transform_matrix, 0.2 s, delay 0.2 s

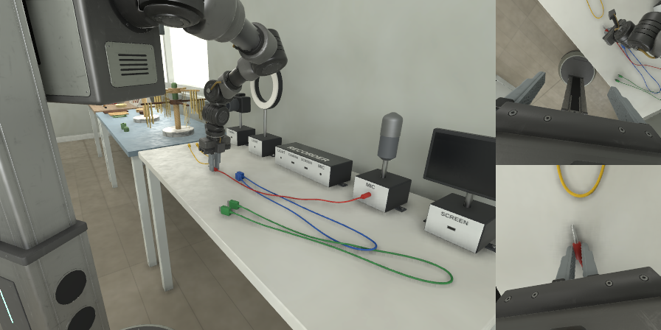R 509 -69 15, 7 12 -99, 87 -49 0, 13. L 380 74 483, 0 0 -100, 0 -100 0, 110. Base. Camera -382 -575 392, 87 36 -34, 38 -93 -1
right matrix: 0.487 0.871 0.070 0.509 0.862 -0.492 0.122 -0.069 0.141 0.001 -0.990 0.015; gripper: 0.013
left matrix: 1.000 0.001 -0.001 0.380 0.001 -1.000 0.000 0.074 -0.001 0.000 -1.000 0.483; gripper: 0.110
base: 0.000 0.000 0.000

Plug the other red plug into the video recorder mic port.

right matrix: 0.554 0.829 0.080 0.506 0.821 -0.559 0.117 -0.084 0.141 0.001 -0.990 0.054; gripper: 0.000
left matrix: 1.000 0.001 -0.001 0.380 0.001 -1.000 0.001 0.074 -0.001 -0.001 -1.000 0.483
